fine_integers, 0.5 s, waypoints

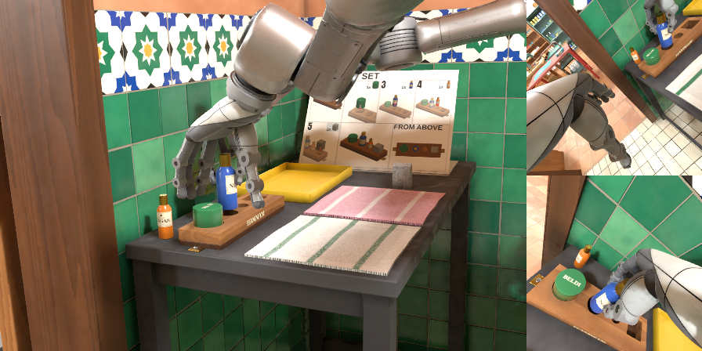R 721 71 924, 0 0 -100, 100 3 0, 32, tips 14 25 134, 26 74 135, 6 74 135, -11 47 60. L 544 354 977, 0 0 -100, -98 17 0, 104, tips 9 10 133, 25 -112 135, 6 -113 135, -11 -113 131. Base. Camera 106 1058 1186, 46 -86 -22, -88 -47 -4
72051,7094,92419,21808,22556,-33,3199,1446,2538,13380,2596,7351,13525,639,7363,13535,-1076,4700,6009,54358,35400,97724,20198,-24055,-26,10370,877,988,13310,2489,-11247,13484,648,-11254,13532,-1136,-11325,13128,0,0,0

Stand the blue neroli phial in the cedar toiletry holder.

72079,7132,90735,21815,22563,-21,1699,1548,5053,12682,2356,6030,13212,601,6146,13108,-1074,4638,6042,54346,35410,97727,20205,-24061,-37,10370,877,987,13311,2492,-11248,13484,648,-11252,13532,-1140,-11324,13129,-4,15,1
